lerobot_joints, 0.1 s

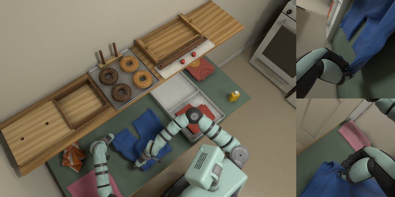R joints 123 20 -98 92 107 -34 22, 418 193 56, 0 0 -100, 9 100 0, 0, tips 14 34 103, 18 46 105, 3 47 105. L joints 73 62 -42 77 117 -73 -39, 669 252 82, 33 7 -94, -23 97 -1, 0, tips 14 -35 103, 18 -47 105, 3 -48 105. Torso joints 144. Base. Camera 187 306 1473, 36 -27 -89, -62 -79 -1
{"right_j1.pos": 122.7, "right_j2.pos": 19.8, "right_j3.pos": -98.4, "right_j4.pos": 92.3, "right_j5.pos": 107.1, "right_j6.pos": -33.7, "right_j7.pos": 21.8, "right_grip.pos": 0, "right_thumb_x.pos": 13.8, "right_thumb_y.pos": 33.7, "right_thumb_z.pos": 102.9, "right_index_x.pos": 18.0, "right_index_y.pos": 46.3, "right_index_z.pos": 104.7, "right_middle_x.pos": 3.0, "right_middle_y.pos": 46.8, "right_middle_z.pos": 104.7, "left_j1.pos": 73.4, "left_j2.pos": 61.8, "left_j3.pos": -42.4, "left_j4.pos": 76.9, "left_j5.pos": 117.1, "left_j6.pos": -73.4, "left_j7.pos": -38.8, "left_grip.pos": 0, "left_thumb_x.pos": 14.0, "left_thumb_y.pos": -34.7, "left_thumb_z.pos": 102.8, "left_index_x.pos": 18.2, "left_index_y.pos": -47.4, "left_index_z.pos": 104.8, "left_middle_x.pos": 3.5, "left_middle_y.pos": -47.8, "left_middle_z.pos": 104.5, "t1.pos": 144.1, "forward.pos": 0.0, "left.pos": 0.0, "turn_left.pos": 0.0}

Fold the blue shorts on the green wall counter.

{"right_j1.pos": 123.7, "right_j2.pos": 22.2, "right_j3.pos": -98.2, "right_j4.pos": 94.9, "right_j5.pos": 107.6, "right_j6.pos": -34.1, "right_j7.pos": 22.7, "right_grip.pos": 0, "right_thumb_x.pos": 14.6, "right_thumb_y.pos": 44.7, "right_thumb_z.pos": 98.6, "right_index_x.pos": 17.3, "right_index_y.pos": 37.8, "right_index_z.pos": 101.4, "right_middle_x.pos": 3.3, "right_middle_y.pos": 43.0, "right_middle_z.pos": 103.1, "left_j1.pos": 76.1, "left_j2.pos": 62.0, "left_j3.pos": -44.3, "left_j4.pos": 78.3, "left_j5.pos": 117.0, "left_j6.pos": -72.3, "left_j7.pos": -35.2, "left_grip.pos": 0, "left_thumb_x.pos": 14.0, "left_thumb_y.pos": -44.7, "left_thumb_z.pos": 99.0, "left_index_x.pos": 17.1, "left_index_y.pos": -38.0, "left_index_z.pos": 101.2, "left_middle_x.pos": 4.1, "left_middle_y.pos": -44.1, "left_middle_z.pos": 103.3, "t1.pos": 145.0, "forward.pos": 0.2, "left.pos": 0.0, "turn_left.pos": 0.0}
